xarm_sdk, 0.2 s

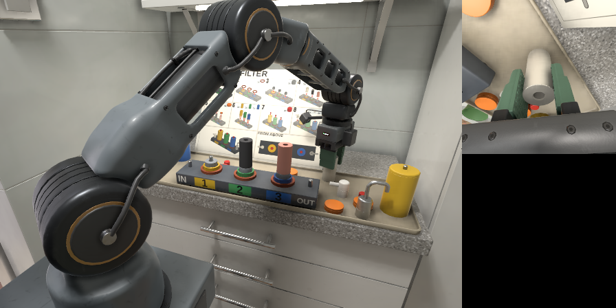R 551 -277 61, 0 0 -100, 91 -42 0, 31. Camera -133 -261 364, 85 33 -40, 36 -93 -2
arm.set_servo_cartesian([551.0, -277.0, 60.8, -180.0, 0.0, 65.1])
arm.set_gripper_position(276)

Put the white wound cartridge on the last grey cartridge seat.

arm.set_servo_cartesian([551.0, -277.0, 80.7, -180.1, 0.0, 65.0])
arm.set_gripper_position(252)
